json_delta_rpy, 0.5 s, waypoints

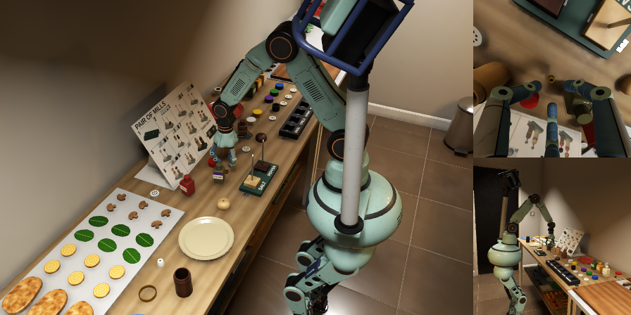R 428 -6 68, 0 0 -100, 8 100 0, 40, tips 0 -28 146, 25 14 146, -25 14 146. Base. Camera -110 1127 1088, 31 -71 -63, -92 -39 -1

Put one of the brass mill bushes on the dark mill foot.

{"arm": {"position": {"x": 0.6, "y": -1.2, "z": -14.4}, "rotation": {"roll": 0.0, "pitch": -0.1, "yaw": -0.1}, "grip": 0.21, "thumb": {"thumb_x": 0.0, "thumb_y": 5.1, "thumb_z": 1.2}, "index": {"index_x": -5.2, "index_y": -3.3, "index_z": 0.7}, "middle": {"middle_x": 4.8, "middle_y": -3.3, "middle_z": 0.9}}, "base": {"forward": 0.0, "left": 0.4, "turn_left": 0.0}}
